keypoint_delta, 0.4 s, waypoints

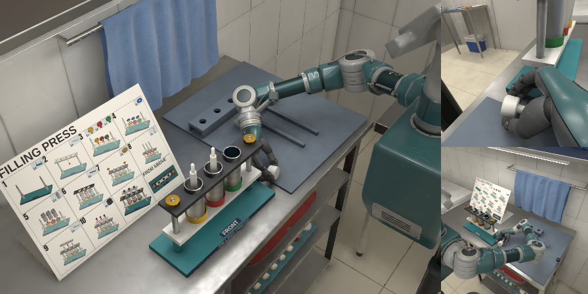R 127 1007 974, 56 70 -45, -50 -16 -85, 29, tips 15 23 124, 24 68 125, 6 66 125, -9 40 57, -21 41 52. Base. Camera 1036, -1 68 73, 100 1 0

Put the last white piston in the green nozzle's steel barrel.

R500494499492498488507503513t502518496i499489498m499493498r499502498l500500500 B500500500
